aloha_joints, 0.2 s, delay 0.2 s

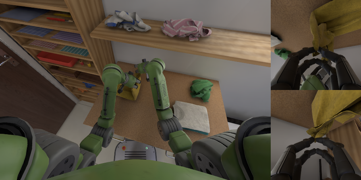R joints -15 -7 52 83 34 -95 -67, 633 -32 1001, 70 27 -66, -37 93 0, 0, tips 18 -9 145, 18 7 144, -18 5 143, -18 -5 143. L joints -18 -6 38 110 66 -135 -55, 498 -3 998, 45 -41 -79, 67 74 -1, 0, tips 19 9 145, 18 -7 144, -18 -5 143, -18 5 143. Torso joints 685. Base. Head 0 57. Camera 103 0 1518, 54 0 -84, 0 -100 0
[-0.311, -0.107, 0.665, 1.918, 1.144, -2.355, -0.953, 0.00, 0.019, 0.009, 0.145, 0.018, -0.007, 0.144, -0.018, -0.005, 0.143, -0.018, 0.005, 0.143, -0.254, -0.120, 0.904, 1.442, 0.588, -1.655, -1.172, 0.00, 0.018, -0.009, 0.145, 0.018, 0.007, 0.144, -0.018, 0.005, 0.143, -0.018, -0.005, 0.143, 0.685, 0.000, 0.000, 0.000, -0.001, 1.000]

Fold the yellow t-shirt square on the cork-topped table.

[-0.317, -0.106, 0.662, 1.917, 1.137, -2.351, -0.953, 0.00, 0.018, -0.012, 0.133, 0.018, 0.023, 0.125, -0.018, 0.023, 0.125, -0.018, -0.023, 0.125, -0.250, -0.122, 0.903, 1.444, 0.591, -1.653, -1.176, 0.00, 0.019, 0.012, 0.133, 0.018, -0.023, 0.125, -0.018, -0.021, 0.127, -0.018, 0.022, 0.126, 0.685, 0.000, 0.000, 0.000, -0.001, 0.999]
